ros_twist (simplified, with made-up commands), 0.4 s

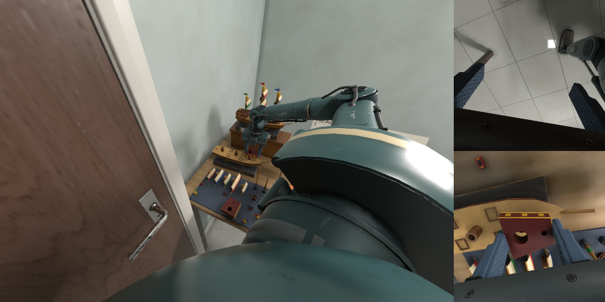R 353 -565 126, 0 1 -100, -95 -30 0, 54. L 76 426 76, -1 1 -100, -1 -100 -1, 110. Base. Head -49 41. Camera 84 -63 626, 49 -57 -66, -75 -66 0

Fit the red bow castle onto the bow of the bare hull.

right_twist: {linear: {x: 0.000, y: 0.001, z: -0.024}, angular: {x: 0.00, y: 0.00, z: 0.00}}
right_gripper: {position: 0.048}
left_twist: {linear: {x: 0.000, y: 0.000, z: 0.000}, angular: {x: 0.00, y: 0.00, z: 0.00}}
left_gripper: {position: 0.110}
cmd_vel: {linear: {x: 0.000, y: 0.000}, angular: {z: 0.000}}
head: {pan: 0.00, tilt: 0.00}
